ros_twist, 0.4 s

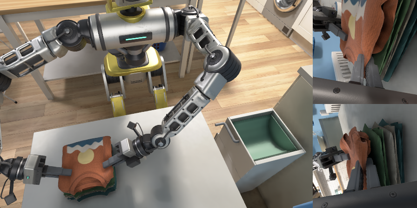R 445 -307 786, 17 88 -44, 1 -45 -89, 8. L 447 -175 785, 7 -89 -45, 1 45 -89, 6. Base. Camera 727 -79 1439, -60 15 -79, 24 97 1

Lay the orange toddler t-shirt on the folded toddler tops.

right_twist: {linear: {x: -0.004, y: 0.002, z: -0.002}, angular: {x: -0.02, y: 0.00, z: 0.00}}
right_gripper: {position: 0.005}
left_twist: {linear: {x: -0.005, y: 0.003, z: -0.005}, angular: {x: 0.00, y: 0.00, z: 0.00}}
left_gripper: {position: 0.005}
cmd_vel: {linear: {x: 0.000, y: 0.000}, angular: {z: 0.000}}
